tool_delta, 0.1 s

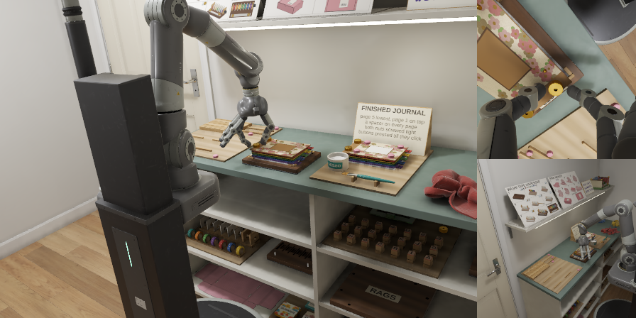R 9 530 1497, 0 100 0, -100 0 -9, 34, tips 0 -29 176, 30 125 157, 0 28 178, -30 125 157. Base. Camera 1435, -4 37 93, 99 11 0

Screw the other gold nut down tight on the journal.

R500500502500500469501t500500500i500501500m500499500r500500500 B500500500
